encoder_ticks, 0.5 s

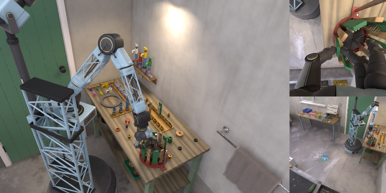R joints 62 32 -32 124 43 31 -91, 98 -543 161, 8 -6 -100, 81 -57 10, 7, tips 0 -16 176, 30 95 177, 0 14 178, -30 94 176. Torso joints 526. Base. Camera -801 -874 1291, 75 29 -59, 39 -92 5
2750,2413,1689,3461,2533,2401,1014,7,0,-16,176,30,95,177,0,14,178,-30,94,176,526,0,0,2048

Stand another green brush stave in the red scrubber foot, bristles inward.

2750,2412,1689,3462,2533,2400,1014,16,0,-21,174,30,95,177,0,19,177,-30,95,176,526,0,0,2048
